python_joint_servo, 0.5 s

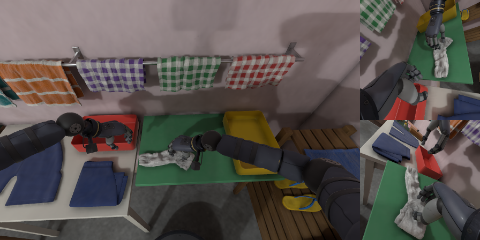R joints 45 29 -79 90 56 -36 -8, 478 7 856, 5 9 -99, 40 91 10, 35, tips 15 22 124, 21 72 125, 4 72 126, -13 73 122, -28 75 109. L joints 47 63 -69 105 79 -41 -18, 488 240 943, 0 0 -100, -61 79 0, 38, tips 15 -21 124, 21 -74 125, 4 -73 125, -13 -74 121, -28 -75 109. Torso joints 821. Base. Head 0 50. Camera 127 0 1528, 64 0 -77, 0 -100 0
right.servo_j([0.787, 0.511, -1.382, 1.579, 0.979, -0.622, -0.135])
right.gripper.move(0.035)
right.move_thumb(0.015, 0.022, 0.124)
right.move_index(0.021, 0.072, 0.125)
right.move_middle(0.004, 0.072, 0.126)
right.move_ring(-0.013, 0.073, 0.122)
right.move_little(-0.028, 0.075, 0.109)
left.servo_j([0.816, 1.106, -1.202, 1.825, 1.372, -0.721, -0.319])
left.gripper.move(0.038)
left.move_thumb(0.015, -0.021, 0.124)
left.move_index(0.021, -0.074, 0.125)
left.move_middle(0.004, -0.073, 0.125)
left.move_ring(-0.013, -0.074, 0.121)
left.move_little(-0.028, -0.075, 0.109)
torso.move(0.821)
base.move(0.000, 0.000, 0.000)
head.move(0.000, 0.874)

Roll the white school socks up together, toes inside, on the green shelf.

right.servo_j([0.802, 0.521, -1.373, 1.608, 0.988, -0.650, -0.120])
right.gripper.move(0.036)
right.move_thumb(0.015, 0.021, 0.124)
right.move_little(-0.027, 0.075, 0.109)
left.move_thumb(0.015, -0.020, 0.124)
left.move_ring(-0.013, -0.073, 0.121)
head.move(0.002, 0.874)
